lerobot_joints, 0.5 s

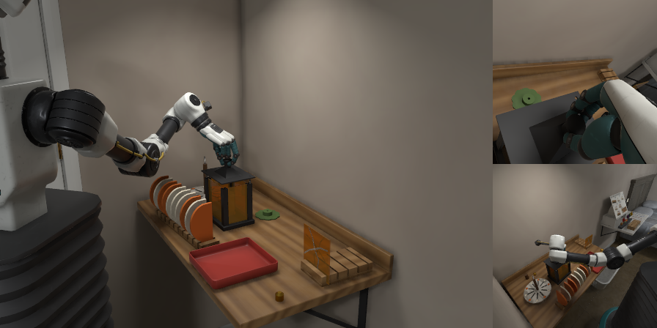R joints 55 -4 53 -44 -103 89, 614 -304 215, 10 -5 -99, -9 -99 4, 14, tips 13 37 125, 23 67 125, 4 65 123, -10 40 66, -22 39 60. Torso joints 387. Base. Camera -773 -772 666, 92 26 -30, 27 -96 -1
{"j1.pos": 54.7, "j2.pos": -4.5, "j3.pos": 52.9, "j4.pos": -43.9, "j5.pos": -103.1, "j6.pos": 89.1, "grip.pos": 14, "thumb_x.pos": 13.5, "thumb_y.pos": 36.7, "thumb_z.pos": 124.7, "index_x.pos": 23.2, "index_y.pos": 66.5, "index_z.pos": 124.7, "middle_x.pos": 4.1, "middle_y.pos": 64.6, "middle_z.pos": 122.7, "ring_x.pos": -9.9, "ring_y.pos": 40.0, "ring_z.pos": 66.5, "little_x.pos": -21.6, "little_y.pos": 39.4, "little_z.pos": 59.5, "t1.pos": 387.4, "forward.pos": 0.0, "left.pos": 0.0, "turn_left.pos": 0.0}

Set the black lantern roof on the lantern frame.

{"j1.pos": 54.2, "j2.pos": -4.6, "j3.pos": 51.9, "j4.pos": -44.2, "j5.pos": -102.3, "j6.pos": 89.9, "grip.pos": 1, "thumb_x.pos": 15.1, "thumb_y.pos": 58.8, "thumb_z.pos": 116.6, "index_x.pos": 21.3, "index_y.pos": 55.7, "index_z.pos": 121.7, "middle_x.pos": 4.8, "middle_y.pos": 54.4, "middle_z.pos": 118.4, "ring_x.pos": -9.9, "ring_y.pos": 40.0, "ring_z.pos": 66.6, "little_x.pos": -21.4, "little_y.pos": 39.5, "little_z.pos": 59.5, "t1.pos": 387.5, "forward.pos": 0.0, "left.pos": 0.0, "turn_left.pos": 0.0}
